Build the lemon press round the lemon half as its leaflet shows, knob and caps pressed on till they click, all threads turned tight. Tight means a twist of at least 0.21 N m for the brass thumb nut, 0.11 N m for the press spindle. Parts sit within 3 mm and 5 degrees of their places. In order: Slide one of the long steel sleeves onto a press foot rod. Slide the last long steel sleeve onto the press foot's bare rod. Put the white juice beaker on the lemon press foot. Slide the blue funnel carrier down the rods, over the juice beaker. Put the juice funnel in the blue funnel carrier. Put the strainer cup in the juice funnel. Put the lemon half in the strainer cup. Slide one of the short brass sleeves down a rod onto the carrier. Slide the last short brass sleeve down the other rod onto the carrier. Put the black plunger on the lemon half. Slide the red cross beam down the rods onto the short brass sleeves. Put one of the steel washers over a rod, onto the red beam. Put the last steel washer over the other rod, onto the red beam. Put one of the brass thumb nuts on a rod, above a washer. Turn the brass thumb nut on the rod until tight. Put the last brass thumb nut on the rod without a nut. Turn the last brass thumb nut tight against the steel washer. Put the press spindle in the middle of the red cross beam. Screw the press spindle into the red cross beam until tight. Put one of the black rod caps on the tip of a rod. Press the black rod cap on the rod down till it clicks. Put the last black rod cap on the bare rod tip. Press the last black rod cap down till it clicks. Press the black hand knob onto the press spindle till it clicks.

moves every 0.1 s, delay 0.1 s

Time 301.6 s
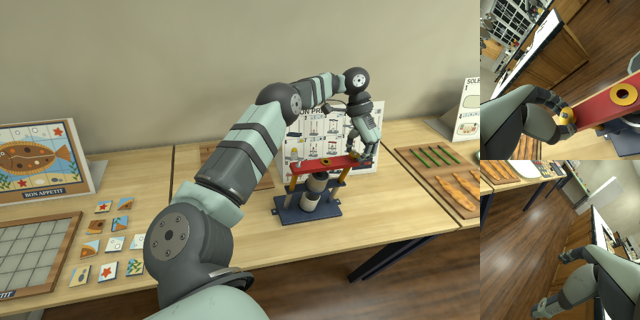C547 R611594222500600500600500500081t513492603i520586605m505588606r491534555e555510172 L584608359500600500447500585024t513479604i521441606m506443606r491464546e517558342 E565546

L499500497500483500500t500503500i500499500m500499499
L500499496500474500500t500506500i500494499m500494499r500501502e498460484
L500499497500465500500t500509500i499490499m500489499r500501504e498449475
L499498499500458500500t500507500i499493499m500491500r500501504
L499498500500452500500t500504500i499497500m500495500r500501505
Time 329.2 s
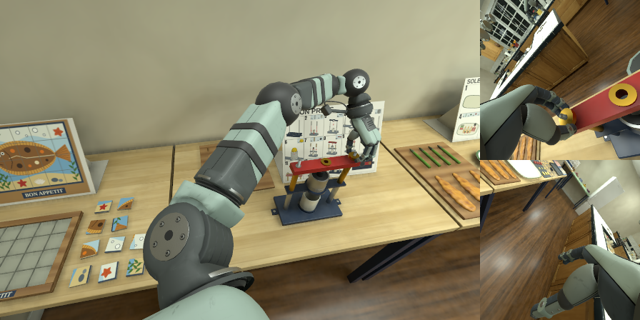C547 R611594222500600500600500500081t513492603i520586605m505588606r491534555e555510172 L584609359500600499449501586021t512479604i520445606m505446605r491464547e517558342 E565546

Lt500483495
Lt500492498i499507498m500503499
Lt501500500i501500500m500501500
L499499500501498500500t500501500i501499500m500499500
L499499499501496500500
L499500498500492501500t500501500i499500500m500499500
L499500498500486501500t500502500i499499500m500499500
L499499498500477501500t500506500i499495500m500494500r500500501
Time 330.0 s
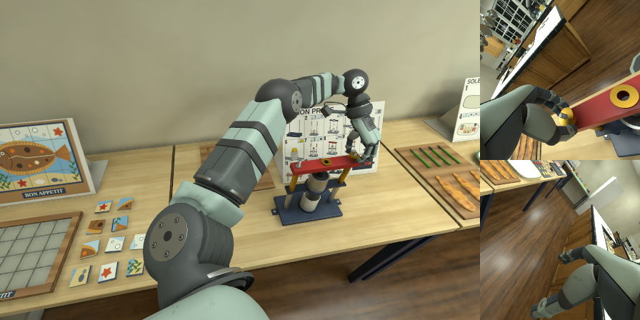C547 R611594222500600500600500500081t513492603i520586605m505588606r491534555e555510172 L584609359500600500439500579026t513481604i521442606m505443605r491464547e517553341 E565546

L499499498500468500500t500508500i499489499m500491500r500501504e495454479
L499499498500460500500i499491499
L498498499501455500500t500503500i500495499m500495500r500501504
L498498500501453500500r500501504
L498500500501452500500t500499500i500501500r500501504
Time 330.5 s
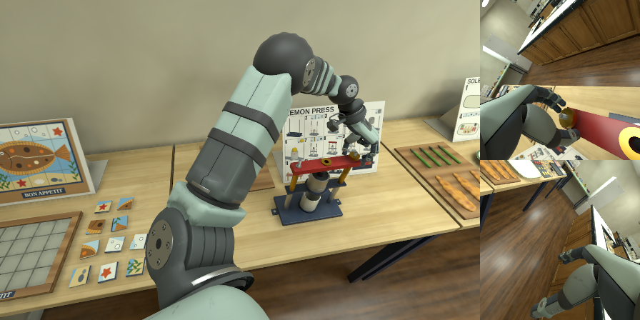C547 R611593222501600500600499500081t513492603i520586605m505588606r491534555e555510172 L584609359500600500403500523042t512488604i520433605m505434605r491465551e515528325 E565546

L499500500500452500500
L500500500500453500500r500501502
L500500499501453500500
L499499498501452500500
L499499498500452500500
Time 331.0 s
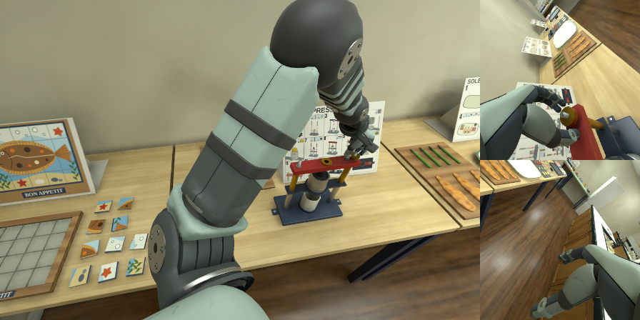C547 R611594222500600500600500500081t513492603i520586605m505588606r491534555e555510172 L583609360500600500423500436041t513487604i520434605m505434605r491467555e521519304 E565546

L499500498500453500500
L500500498500453501500
L500501499500452501500
L500501498500455500500
L499501498500460500500
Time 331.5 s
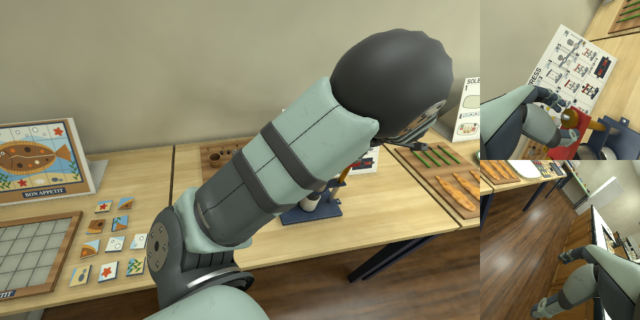C547 R611594222500600500600500500081t513492603i520586605m505588606r491534555e555510172 L583609360500600500511500401041t513487604i520434605m505434606r491467555e535528294 E565546

L499500498500469500500t500496500i500503500m500504500
L499500499500479500500t500495500i500505500m500505500
L498499499500487500500m500505500
L498499499500493500500t500496500i500505500m500505500
Lt500496500i500505500m500505500
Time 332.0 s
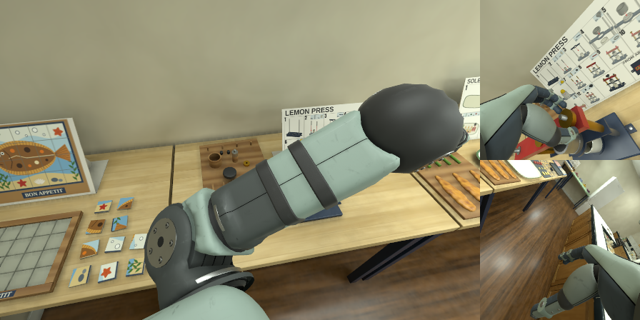C547 R611594222500600500600500500081t513492603i520586605m505588606r491534555e555510172 L583609359500600500548500412031t513483604i520439605m505439605r491467555e541536294 E565546

Lm500505500
L498500500500503500500t500499500i500505500m500506500
L498500501500506500500t500501500i500504500m500506500
L498500501500514500500i500505500m500506500
L499500500500525500500t500495499i500501500m500502499
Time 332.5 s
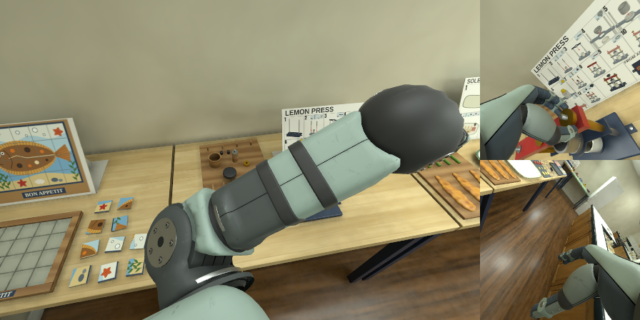C547 R611594222500600500600500500081t513492603i520586605m505588606r491534555e555510172 L583609360500600500538500407024t513483605i520445605m505447606r491467555e539534294 E565546

L499499500499536500500t501484497i499504499m500504498r500499498
L500499500499545500500t502475493i499508497m500507496r500500497
L500500500500550499500t502473491i498511496m500510495
L500500500500551499500t502473490i498513495m500512494r500500498
L500499500500547499500t501476492i498512496m500510495r500500498
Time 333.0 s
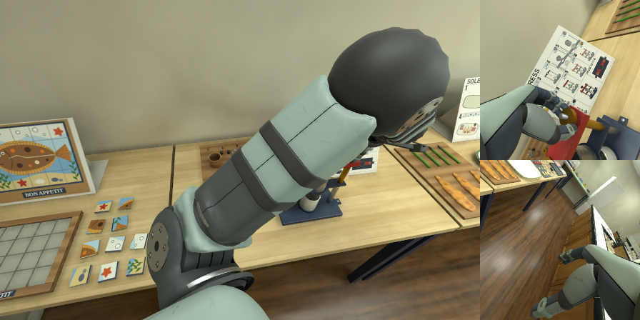C547 R611594222500600500600500500081t513492603i520586605m505588606r491534555e555510172 L583609360500600500464500407020t513479604i520444605m505447605r491466553e526521300 E565546

L500499500500539500500t501482495i499510497m500508497r500500498
L500499500500530500500r500500498
L500499499500522500500t501480494r500500498
L499499499500518500500t501477492i498511496m499509495r500499498
L499499499500517500500t501482494i498509497m500508496r500499498
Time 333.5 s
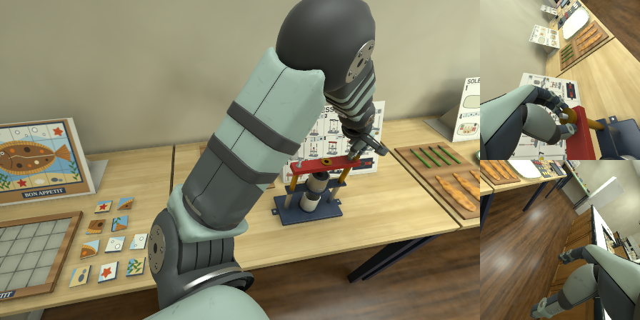C547 R611594222500600500600500500081t513492603i520586605m505588606r491534555e555510172 L584609359500600500415500448021t513479604i520445605m505447605r491466549e518520310 E565546

L499499499500517500500r500499498
L499499499500518500500i499510497m500507497
L499499499500518500500r500499499
L499499499500517500500
L499499499500517500500
